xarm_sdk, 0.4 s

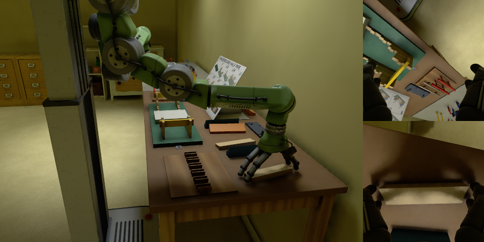R 544 -319 785, 0 0 -100, -98 -21 0, 126, tips 18 -96 132, 18 96 133, -18 96 133, -18 -97 133. L 178 416 927, 7 16 -98, -65 76 8, 126, tips 18 96 132, 18 -96 133, -18 -96 132, -18 96 133. Base. Camera 148 -983 1259, 14 92 -37, 99 -15 0
right.set_servo_cartesian([544.2, -318.6, 785.4, 180.0, -0.1, -78.1])
right.set_gripper_position(850)
right.move_thumb(18.2, -95.9, 131.5)
right.move_index(18.4, 95.6, 132.7)
right.move_middle(-18.4, 96.0, 132.5)
right.move_ring(-18.4, -96.5, 132.5)
left.set_servo_cartesian([178.1, 415.9, 927.3, 175.4, 9.1, -140.3])
left.set_gripper_position(850)
left.move_thumb(18.4, 95.7, 131.5)
left.move_index(18.4, -96.3, 132.7)
left.move_middle(-18.4, -96.4, 132.4)
left.move_ring(-18.4, 95.5, 132.8)
base.move(0.0, 0.0, 0.0)

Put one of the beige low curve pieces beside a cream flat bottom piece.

right.set_servo_cartesian([543.2, -317.5, 785.6, 180.0, -0.1, -78.1])
right.move_thumb(18.2, -95.3, 131.2)
right.move_index(18.4, 96.2, 132.3)
right.move_middle(-18.4, 97.0, 131.7)
right.move_ring(-18.4, -95.8, 132.7)
left.set_servo_cartesian([177.8, 416.1, 927.3, 175.5, 9.1, -140.3])
left.move_thumb(18.4, 95.7, 131.7)
left.move_index(18.4, -95.7, 132.8)
left.move_middle(-18.4, -95.7, 132.6)
left.move_ring(-18.4, 95.7, 132.3)
